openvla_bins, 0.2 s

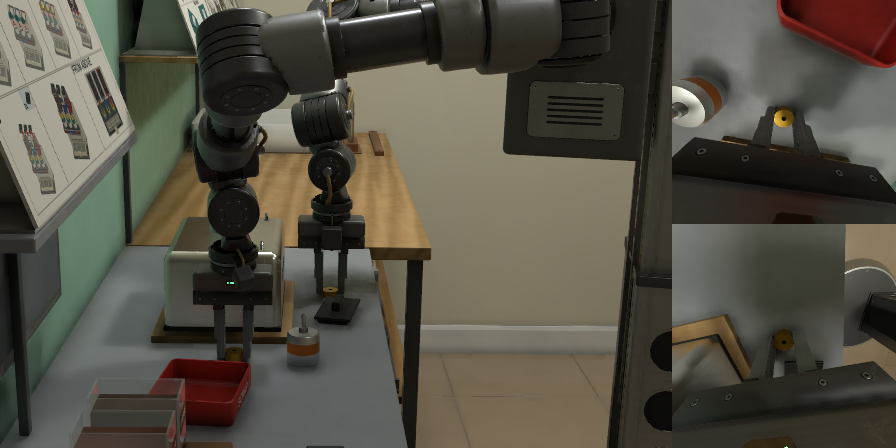R -10 106 1741, -2 97 26, 100 1 3, 25. L -146 178 1470, -2 97 26, -100 -1 -3, 26. Base. Camera 1333, 2 -97 -26

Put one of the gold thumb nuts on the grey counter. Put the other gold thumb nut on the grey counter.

128 129 128 128 128 128 98 128 128 128 128 128 128 96 128 128 128
